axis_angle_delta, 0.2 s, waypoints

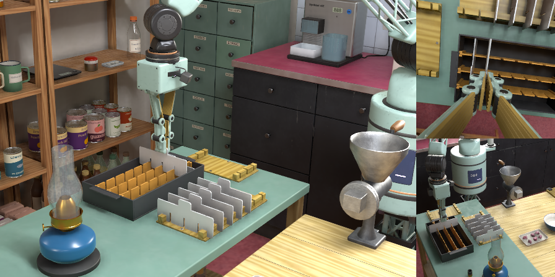R 729 -444 119, 1 1 -100, 100 2 1, 1. Camera 1943 627 747, -75 -56 -35, -61 79 3

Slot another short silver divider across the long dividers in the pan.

position: 0.0 0.0 -3.6; rotation: -0.72 0.52 0.45 0.7; gripper: 0.0
